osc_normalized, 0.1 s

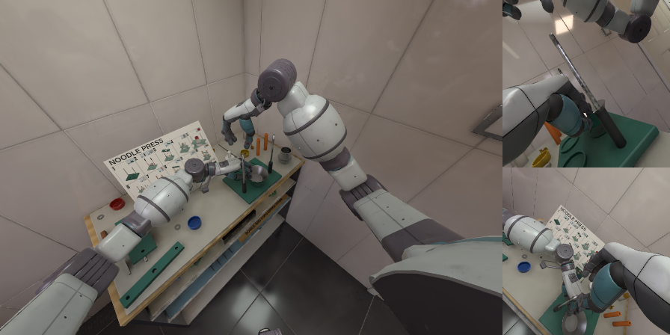R 612 -107 1164, 0 0 -100, 71 71 0, 40, tips 22 28 153, 33 88 155, 9 88 154. L 662 -146 916, 5 -65 -76, -6 76 -65, 0, tips 21 -46 152, 34 -64 155, 10 -66 154. Base. Head -15 46. Camera 121 -21 1539, 67 -18 -72, -26 -97 0

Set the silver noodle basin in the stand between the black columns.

[0.000, 0.000, 0.000, 0.000, 0.000, 0.000, 0.32, 0.000, 0.000, 0.000, 0.000, 0.000, 0.000, 0.000, 0.000, 0.000, 0.000, 0.000, 0.000, 0.000, 0.000, 0.000, 1.00, 0.000, 0.000, 0.000, 0.000, 0.000, 0.000, 0.000, 0.000, 0.000, 0.000, 0.000, 0.000, 0.000, 0.000]
